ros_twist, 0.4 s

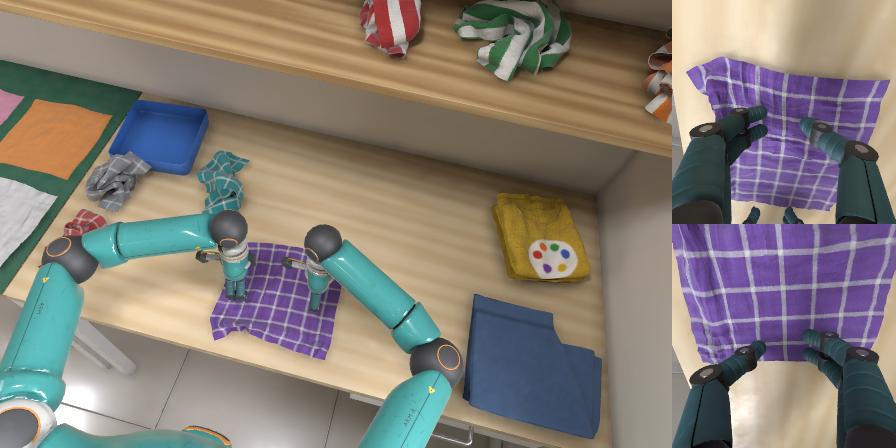R 535 -103 834, 0 2 -100, 100 7 0, 40, tips 0 -29 146, 12 28 147, -12 28 147. L 516 77 830, -2 0 -100, 98 17 -2, 35, tips 0 26 145, 12 -26 146, -12 -26 146. Base. Camera 101 -195 1842, 53 8 -84, 24 -97 6

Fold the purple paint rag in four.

right_twist: {linear: {x: -0.002, y: 0.001, z: -0.064}, angular: {x: 0.00, y: 0.00, z: 0.00}}
right_gripper: {position: 0.040}
right_thumb: {thumb_x: 0.000, thumb_y: 0.000, thumb_z: 0.000}
right_index: {index_x: 0.000, index_y: 0.000, index_z: 0.000}
right_middle: {middle_x: 0.000, middle_y: 0.000, middle_z: 0.000}
left_twist: {linear: {x: -0.001, y: 0.000, z: -0.060}, angular: {x: 0.00, y: 0.00, z: 0.00}}
left_gripper: {position: 0.040}
left_thumb: {thumb_x: 0.000, thumb_y: 0.018, thumb_z: 0.004}
left_index: {index_x: 0.000, index_y: -0.015, index_z: 0.004}
left_middle: {middle_x: 0.000, middle_y: -0.012, middle_z: 0.004}
cmd_vel: {linear: {x: 0.000, y: 0.000}, angular: {z: 0.000}}
